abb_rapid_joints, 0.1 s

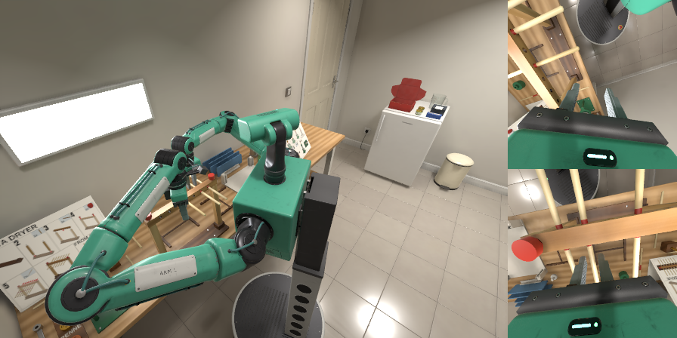R joints 104 24 -82 112 107 -97 -70, 454 -24 1184, 0 0 -100, 34 94 0, 22. L joints 124 51 -80 133 132 -101 128, 323 193 1271, -1 1 -100, -64 77 1, 50. Torso joints 687. Base. Camera -123 635 1865, 30 -75 -59, -93 -36 -2
T_ROB_R: MoveAbsJ [103.7,23.5,-81.7,112.0,106.6,-97.5,-69.5], vmax, fine, tool0;
T_ROB_R: g_MoveTo 22.4;
T_ROB_L: MoveAbsJ [123.9,51.3,-79.7,132.6,131.6,-101.4,127.5], vmax, fine, tool0;
T_ROB_L: g_MoveTo 50.0;
Set_torso [686.7];
Set_base [0.0,0.0,0.0];

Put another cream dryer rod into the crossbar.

T_ROB_R: MoveAbsJ [104.9,23.7,-80.6,111.3,108.1,-98.8,-69.9], vmax, fine, tool0;
